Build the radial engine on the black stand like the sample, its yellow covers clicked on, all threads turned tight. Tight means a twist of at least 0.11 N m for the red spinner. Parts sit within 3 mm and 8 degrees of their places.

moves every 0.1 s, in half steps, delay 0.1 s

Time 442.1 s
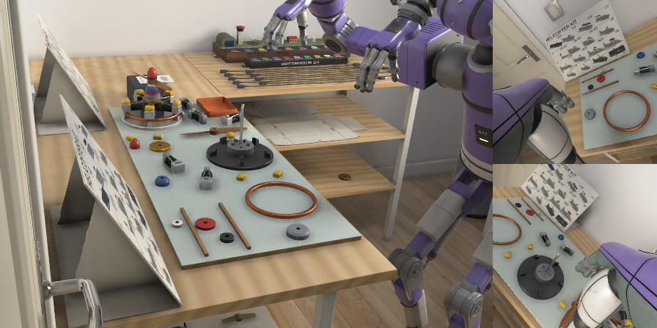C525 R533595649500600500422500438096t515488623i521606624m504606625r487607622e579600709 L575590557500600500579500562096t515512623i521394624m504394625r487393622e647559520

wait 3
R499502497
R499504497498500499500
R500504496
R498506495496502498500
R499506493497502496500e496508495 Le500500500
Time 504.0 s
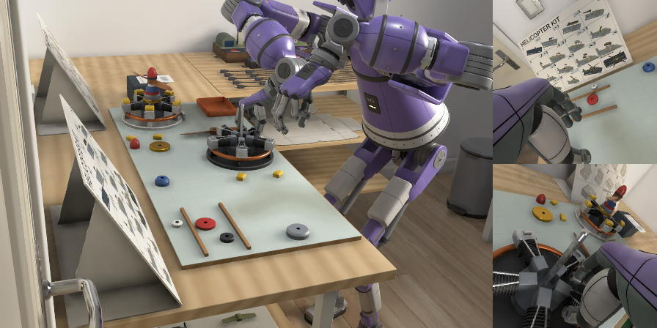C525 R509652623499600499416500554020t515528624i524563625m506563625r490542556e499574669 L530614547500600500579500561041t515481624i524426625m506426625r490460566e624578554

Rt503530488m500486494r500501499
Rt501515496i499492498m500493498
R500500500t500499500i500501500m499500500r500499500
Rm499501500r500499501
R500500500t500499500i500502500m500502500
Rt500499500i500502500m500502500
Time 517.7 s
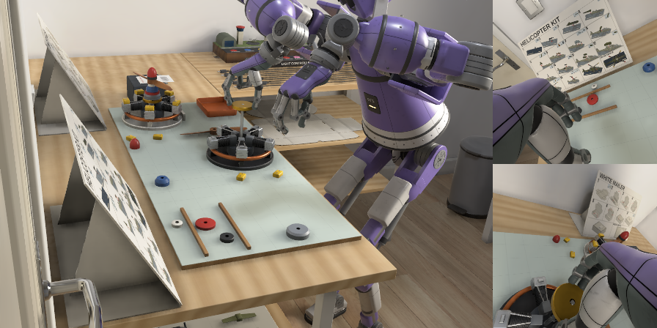C525 R502626613497600496407498537052t514511624i524577625m506578625r490542558e503561673 L530614547500600500579500561041t515481624i524426625m506426625r490460566e624578554

Rt501507500
hold
hold
R500512500
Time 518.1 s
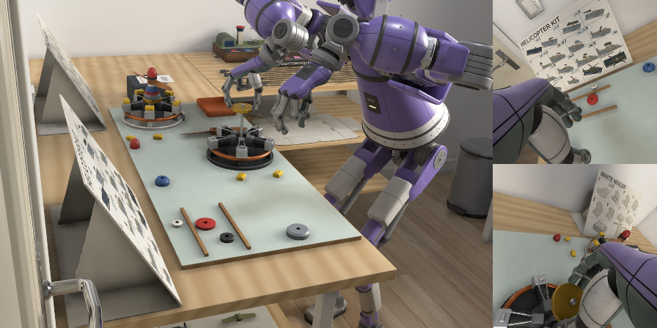C525 R502627613497600496407498537052t515510624i524577625m506578625r490542558e503562673 L530614547500600500579500561041t515481624i524426625m506426625r490460566e624578554

R500528500e499508493
R500548500e498516487
R500560500
R500564500
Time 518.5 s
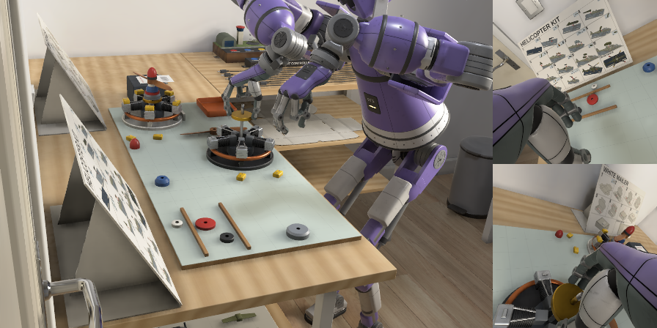C525 R502634613496600496407498537052t515510624i524577625m506578625r490542558e502563672 L530614547500600500579500561041t515481624i524426625m506426625r490460566e624578554

R500556500
R500540500
R500524500
R500510500
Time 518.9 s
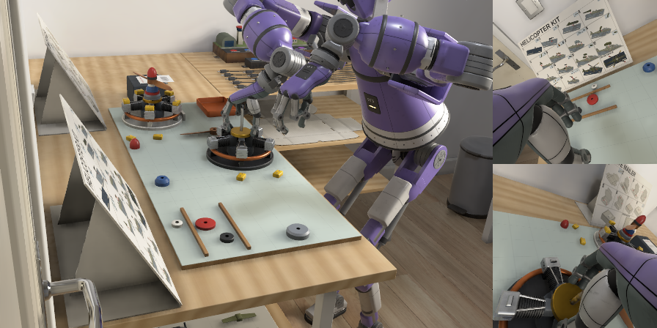C525 R502645613497600496407498537052t515510624i524577625m506578625r490542558e501570669 L530614547500600500579500561041t515481624i524426625m506426625r490460566e624578554

hold
hold
Rt501504500i500499500m500498500 L502510488500502500500t500506500i500494500m500494500
R500500500t499500500i500499500m500499500 L504524475500508500500t500510500i500490500m500490500
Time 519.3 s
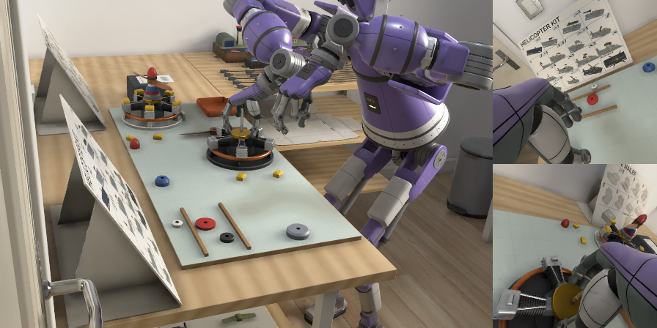C525 R502645613496600496407498537052t515510624i524577625m506578625r490542558e501570669 L530614547500600500579500561041t515481624i524425625m506426625r490460566e624578554

Rt500499500i500501500m500501500 L508548456500516500500
R500498500t500498500i500502500m500502500 L508568443500524500500
R500484500t500498500i500503500m500503500 L509580437500530500500
R500464500t500497500i500503500m500503500 L511586438500536500500
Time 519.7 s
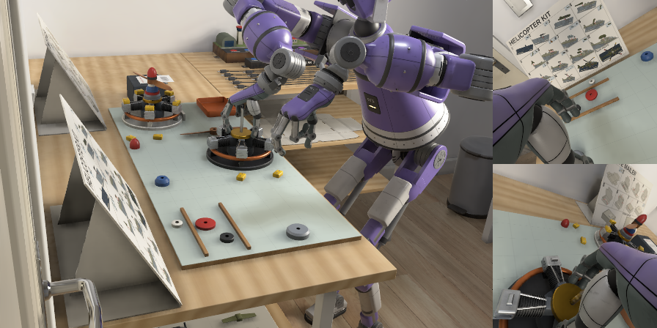C525 R502645613497600496407498537056t515508625i524578626m506580625r490542558e501570669 L531625537500600500587500550060t515490624i524416625m506416625r490460566e627584552

R500434500t500496500i500509500m500507500r500499503e510462515 L511588438499538502500e507538495
R500412500t500498500r500499505e515452519 L510584440499536502500e498534495
R497412501r500499505e514456521 L510578440499532502500e486534497
R494422503t500501500r500499505e511464522 L510572444500526500500
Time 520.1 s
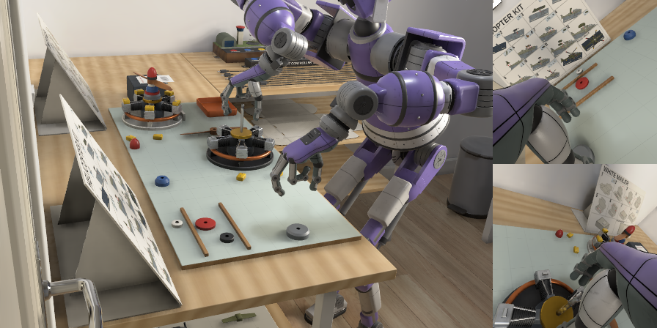C525 R502630613496600496407498537066t515505625i524587626m506586625r490541562e502563672 L533644524500600500597500525060t515491624i524416625m506416625r490460566e628592551

R472440514 L505548457498518499500
R446450528503500499500 L504528472497510501500
R418456542504500497500i499500500 L503510486
R402460549
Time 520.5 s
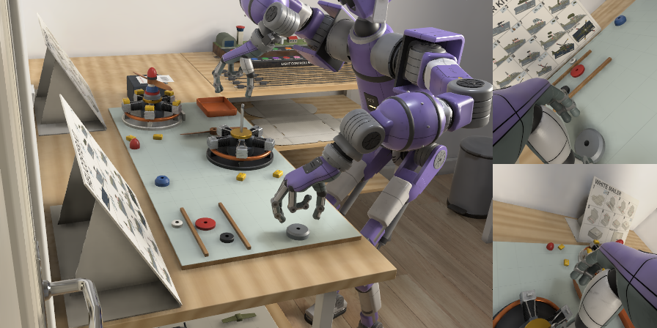C525 R494617617497600497407498537066t515506625i524588626m506587625r490540566e502558679 L535653516500600500599500514060t515491624i524416625m506416625r490460566e624598551

R395468554504500497500e478504570 L500498500500500500500
R393476553e483504564
R401488548503500499500e485510553
R418502542501500498500e484516542
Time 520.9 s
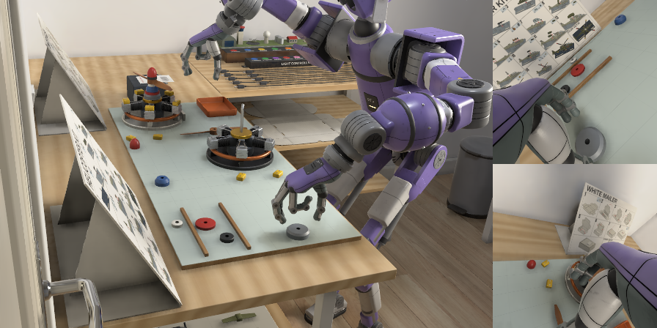C525 R472611628499600499407500537066t515506625i523588626m506587625r490540566e498558693 L535653516500600500599500514060t515491624i524416625m506416625r490460566e624598551

R445514529e488516526
R469518515
R488514505502500501500
hold
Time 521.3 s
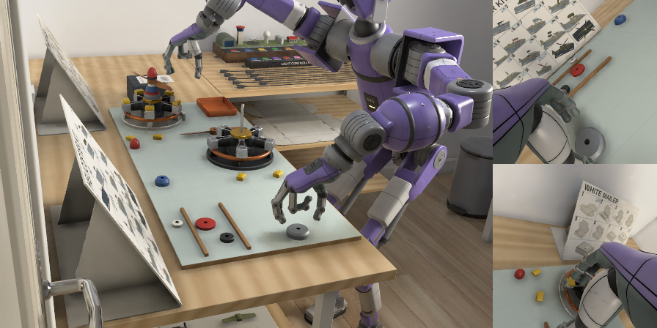C525 R462614634500600499407501537066t515506625i523588626m506587625r490540566e495562699 L535653516500600500599500514060t515491624i524416625m506416625r490460566e624598551

hold
hold
L497520501
L497538501501500498500
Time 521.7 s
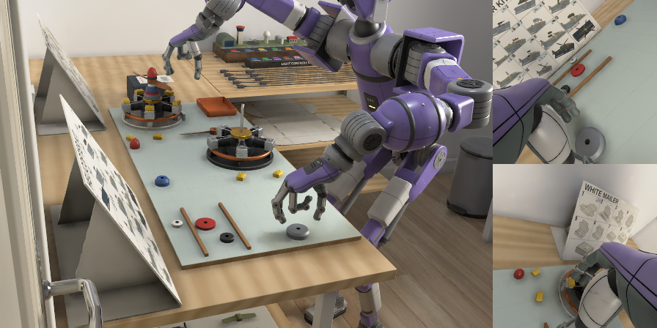C525 R462614634500600500407500537066t515506625i523588626m506587625r490540566e495562699 L535653516500600500599500514060t515491624i524416625m506416625r490460566e624598551

R500500500 L499544502
L500536500
L502522501
L500506500
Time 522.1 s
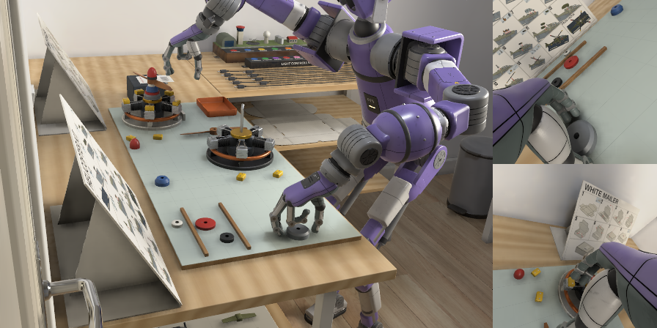C525 R462614634500600500407500537066t515506625i523588626m506587625r490540566e495562699 L534661516500600500599500514060t515491624i524416625m506416625r490460566e623602551

hold
hold
L502504501t500493500i499506500m500505500
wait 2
L503504499t500495500i500505500m500505500
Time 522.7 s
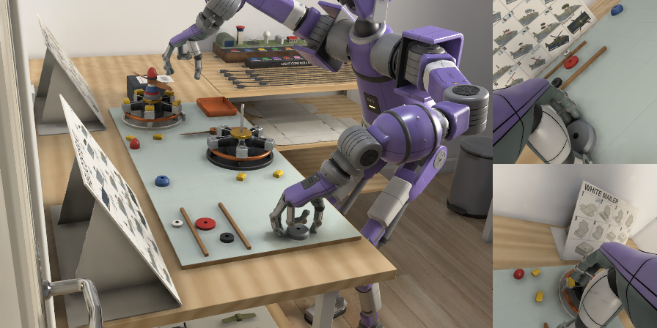C525 R462614634500600500407500537066t515506625i523588626m506587625r490540566e495562699 L534661516500600500599500514054t515487624i524419625m506418625r490460566e623602551

Lm500505500
Lt500496500i500505500
Lt500496500i500505500m500504500
L500502500i500505500m500505500
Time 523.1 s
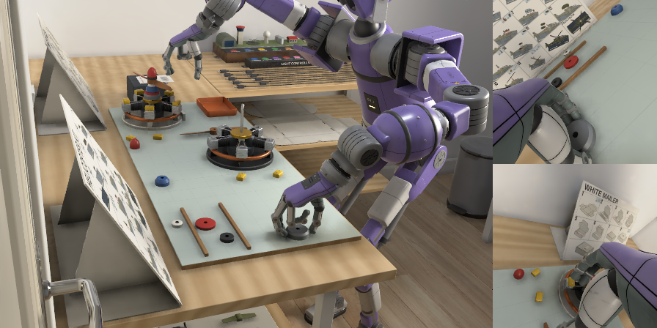C525 R462614634500600500407500537066t515506625i523588626m506587625r490540566e495562699 L535661516500600500599500514047t515485624i524423625m506423625r490460566e623602551

L502488501t500501500i500505500m500499500
L499470506t500499500i500501500m500501500
L488446530t500490499i500502499m500503499r500500499e509472500
L478434561t501481497i499506499m500508498r500500497e509462500
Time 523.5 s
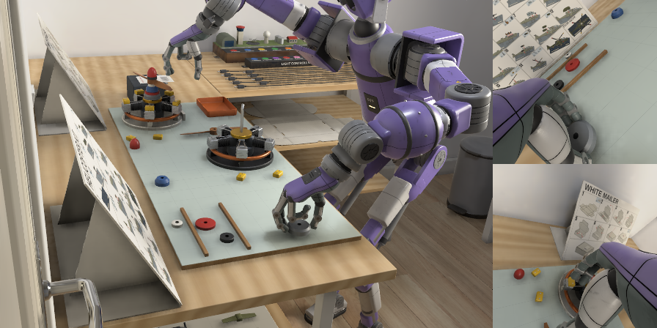C525 R462614634500600500407500537066t515506625i523588626m506587625r490540566e495562699 L534657517500600500599500514047t515486624i524425626m506424625r490460566e624601551

L470434588t502478496i499509499m500510498e506462501
L466440604i499510498m500510497r500500497e497466501
L462442616t502480496i499511498m500511497r500500497
L463446614
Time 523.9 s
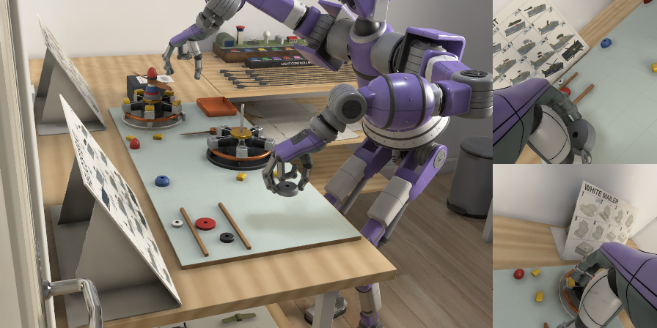C525 R462614634500600500407500537066t515506625i523588626m506587625r490540566e495561699 L528643536500600500599500514043t515483624i524425625m506424625r490459562e625593551

L459446617r500499497
L458448618e458462507
L460452619r500499497e450462509
L460454619e440462513
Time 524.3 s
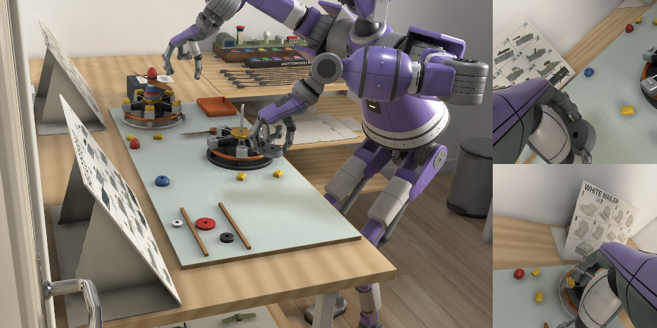C525 R462614634500600500407500537066t515506625i523588626m506587625r490540566e495562699 L520632561500600500599500514043t515483624i524425625m506425625r490459559e619586552

L459456621e433460518
L459460621t501479496r500499498e428460524
L458464623e421460532
L459470621e419458540
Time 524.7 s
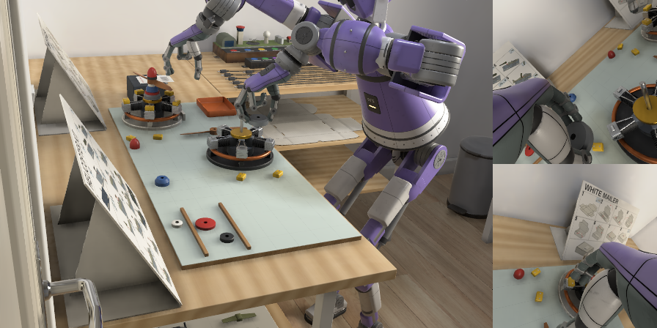C525 R462614634500600500407500537066t515506625i523588626m506587625r490540566e495562699 L511623587500600500599500514042t516482624i524427625m506424625r490458557e605578556

L462482611
L466492600
L477506567
L488516534
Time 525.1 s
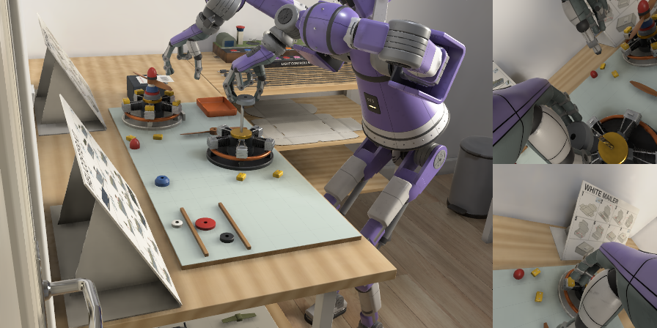C525 R462614634500600500407500537066t515506625i523588626m506587625r490540566e495562699 L504620610501600500599499514042t516482624i524427625m506424625r490457556e588571565

L495514513
hold
L500500500
hold
hold
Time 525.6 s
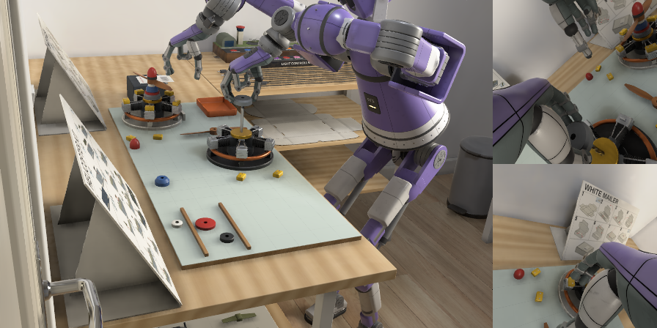C525 R462614634500600500407500537066t515506625i523588626m506587625r490540566e495562699 L503622613500600500599500514042t516482624i524427625m506424625r490457556e585572567

L501504503495500504500
L501506507490502506500
L501508507491502504500
L500510504496500503500
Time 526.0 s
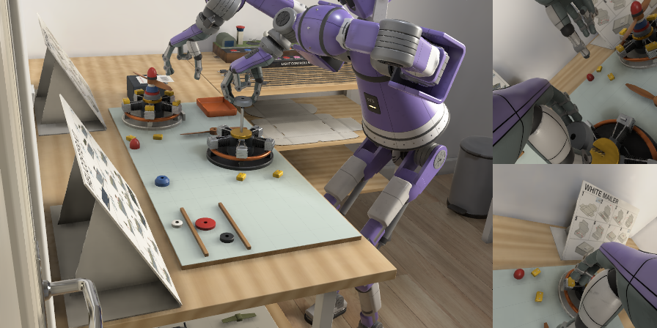C525 R462614634500600500407500537066t515506625i523588626m506587625r490540566e495562699 L503623613498600496599503513042t516482624i524427625m506424625r490457556e584571567

L501514503
L502514501
L500514500
hold
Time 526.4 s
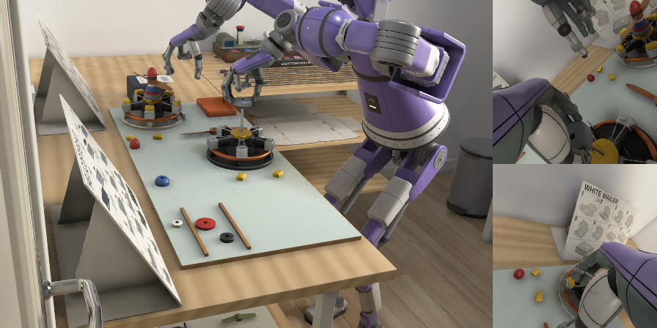C525 R462614634500600500407500537066t515506625i523588626m506587625r490540566e495562699 L503624614496600495599505514042t515482624i524427625m506424625r490457556e584572567

hold
L501506498e501494503
L501500498
L500494500
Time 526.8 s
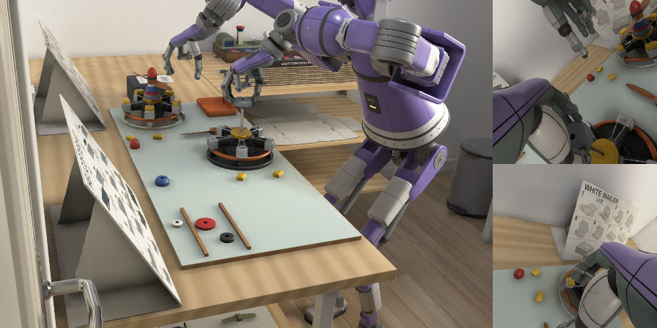C525 R462614634500600500407500537066t515506625i523588626m506587625r490540566e495562699 L503624614497600495599504514042t515482624i524428625m506424625r490457556e584571567

L500490500
hold
hold
hold
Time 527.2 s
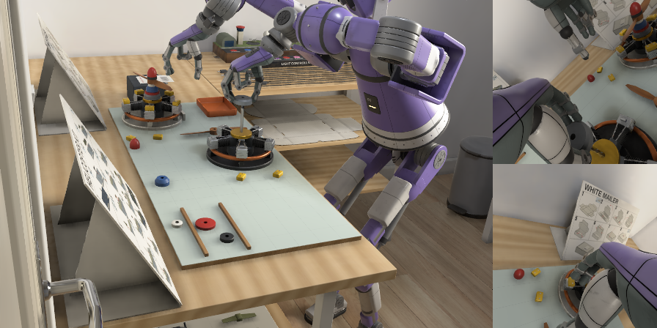C525 R462614634500600500407500537066t515506625i523588626m506587625r490540566e495562699 L503622614497600495599504514042t515482624i524428625m506424625r490457556e584570568

hold
L500502500
L500506500503500499500
L500508500
L500510500
L502512501
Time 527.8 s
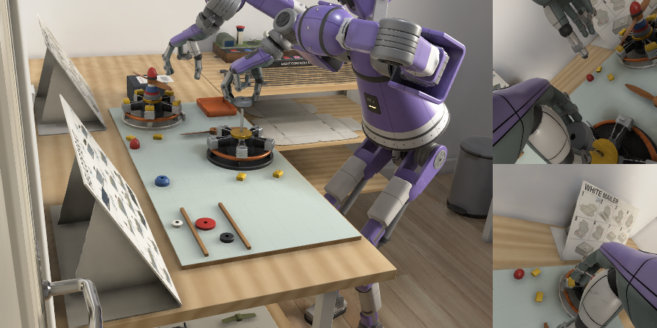C525 R462614634500600500407500537066t515506625i523588626m506587625r490540566e495562699 L503624614497600496599503514042t515482624i524428625m506424625r490457556e584571567

L502514501
hold
hold
L500500500
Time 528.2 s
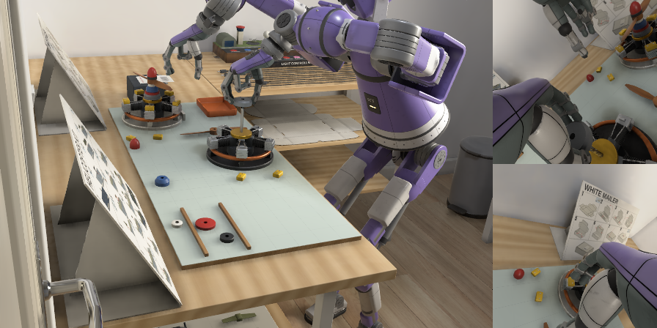C525 R462614634500600500407500537066t515506625i523588626m506587625r490540566e495562699 L503624614496600496599504514042t515482624i524428625m506424625r490457556e584571567

hold
hold
hold
hold
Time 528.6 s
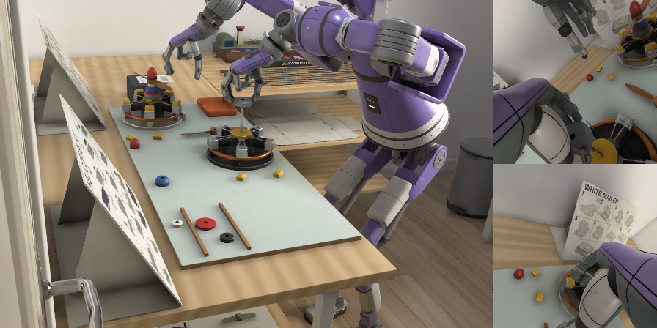C525 R462614634500600500407500537066t515506625i523588626m506587625r490540566e495562699 L503624614497600496599503514042t515482624i524428625m506424625r490457556e584571567

hold
L501498498
L501496498
L500492500
L500492500500498500500
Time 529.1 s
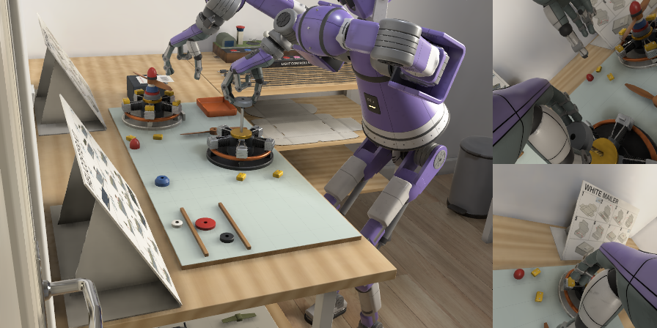C525 R462614634500600500407500537066t515506625i523588626m506587625r490540566e495562699 L503623614497600496599503514042t515482624i524428625m506424625r490457556e584571567

hold
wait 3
L497502501
L497506501502502501500
L498510499
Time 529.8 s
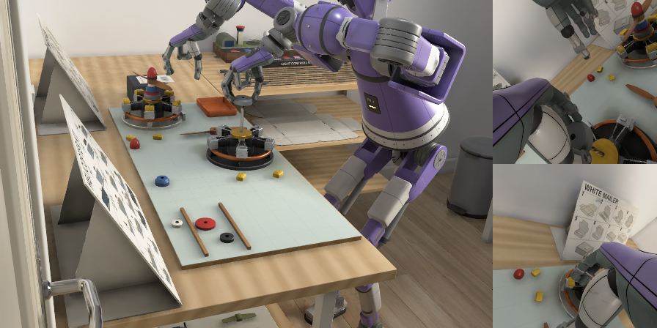C525 R462614634500600500407500537066t515506625i523588626m506587625r490540566e495562699 L503623614497600496599503515042t515482624i524428625m506424625r490457556e584571567

L501512498
L500512500
L500512500
L500512500
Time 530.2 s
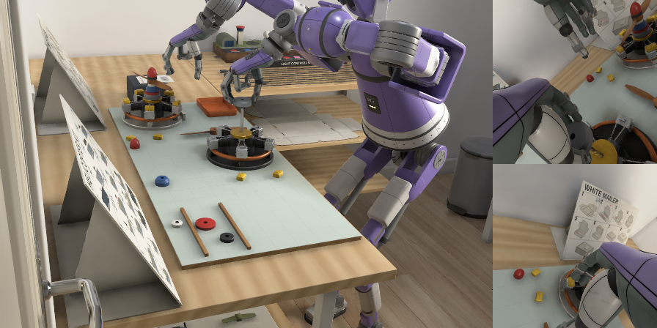C525 R462614634500600500407500537066t515506625i523588626m506587625r490540566e495562699 L502624614496600497599504514042t515482624i524428625m506424625r490457556e584572567

hold
hold
L500504500
L500498500
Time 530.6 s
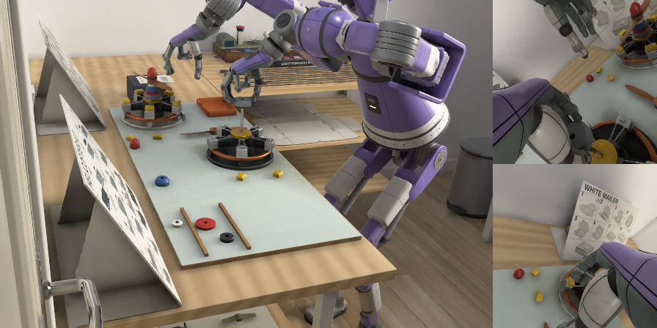C525 R462614634500600500407500537066t515506625i523588626m506587625r490540566e495562699 L502624614496600497599504514042t515482624i524428625m506424625r490457556e584572567

L500494500
L500488500
hold
hold
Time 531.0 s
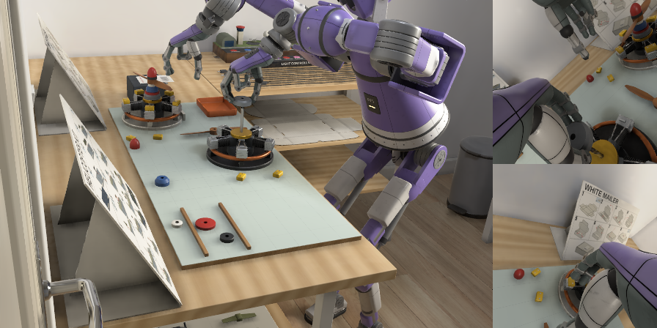C525 R462614634500600500407500537066t515506625i523588626m506587625r490540566e495562699 L502623614497600497599503514042t515482624i524428625m506424625r490457556e584571567

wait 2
L503502499t503479496i498507499
L504506500
L504510500
L502512501
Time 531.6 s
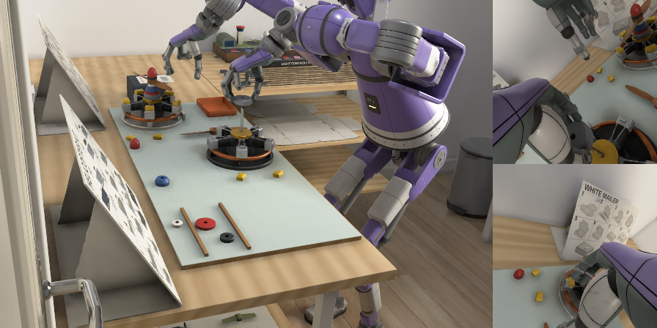C525 R462614634500600500407500537066t515506625i523588626m506587625r490540566e495562699 L503623614497600497599503514042t516482624i523427625m506424625r490457556e584571567

L500512500
L500510500t500480495i499509498
hold
hold
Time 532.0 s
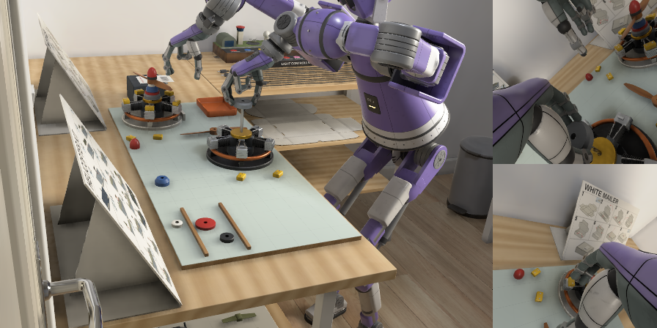C525 R462614634500600500407500537066t515506625i523588626m506587625r490540566e495562699 L503625614497600497599503514042t517482624i523427625m506424625r490457556e584573566

L500508500
L500514500
hold
L500504500
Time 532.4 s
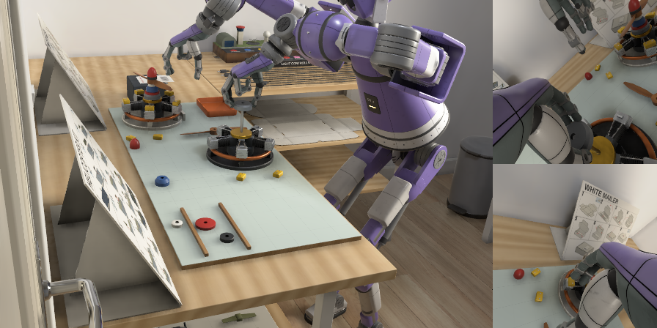C525 R462614634500600500407500537066t515506625i523588626m506587625r490540566e495562699 L503627614497600497599503514042t516482624i524427625m506424625r490457556e584574566

hold
hold
L500512500t499480496i499508499e499498502
L500524500
L500540500
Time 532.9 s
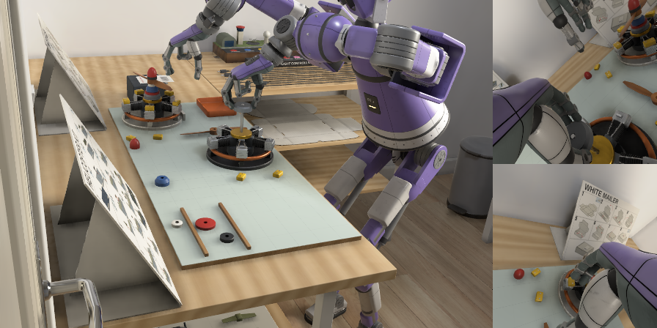C525 R462614634500600500407500537066t515506625i523588626m506587625r490540566e495562699 L503628614497600497599503514042t516482624i524427625m506424625r490457556e584574566

L500554500
L500556500
L500550500
L500536500
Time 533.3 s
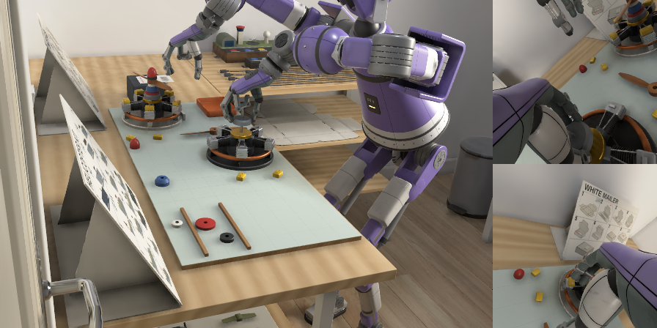C525 R462614634500600500407500537066t515506625i523588626m506587625r490540566e495562699 L503638614497600497599503514042t515482624i524427625m506424625r490457556e582579565

L500522500
hold
hold
hold
